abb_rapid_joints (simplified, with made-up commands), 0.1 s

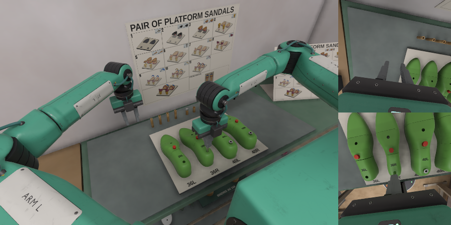R joints 94 21 -92 121 -88 88 -81, 413 -8 129, 0 0 -100, 0 -100 0, 0. L joints 97 40 -92 92 -85 92 -128, 634 210 170, 0 0 -100, 0 -100 0, 33. Torso joints 588. Base. Camera 84 257 614, 73 -28 -62, -42 -90 -8
T_ROB_R: MoveAbsJ [93.8,21.4,-92.0,121.0,-87.7,87.7,-80.6], v10, fine, tool0;
T_ROB_R: g_MoveTo 0.0;
T_ROB_L: MoveAbsJ [96.8,39.8,-92.2,92.2,-84.8,91.9,-127.7], v10, fine, tool0;
T_ROB_L: g_MoveTo 33.0;
Set_torso [588.5];
Set_base [0.0,0.0,0.0];

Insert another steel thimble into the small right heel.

T_ROB_R: MoveAbsJ [92.6,21.4,-93.1,120.7,-89.2,87.0,-80.8], v60, fine, tool0;
T_ROB_L: MoveAbsJ [96.8,39.6,-92.2,91.9,-84.8,91.9,-127.9], v20, fine, tool0;
Set_base [0.0,0.1,0.0];
